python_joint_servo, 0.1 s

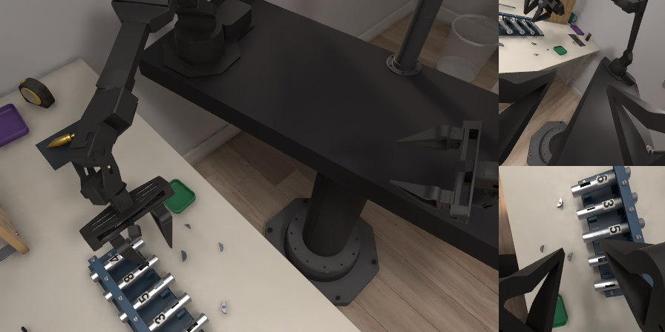R joints 25 42 60 27 62 118, 566 -142 102, 9 48 -87, 98 -21 -1, 45. L joints 46 -16 143 115 34 68, 252 128 220, 20 -93 -32, -90 -30 31, 66. Camera 684 141 726, -46 -34 -82, -58 81 0
right.servo_j([0.441, 0.736, 1.046, 0.463, 1.088, 2.064])
right.gripper.move(0.045)
left.servo_j([0.795, -0.277, 2.496, 2.008, 0.589, 1.195])
left.gripper.move(0.066)

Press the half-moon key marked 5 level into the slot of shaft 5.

right.servo_j([0.436, 0.654, 1.138, 0.463, 1.086, 2.064])
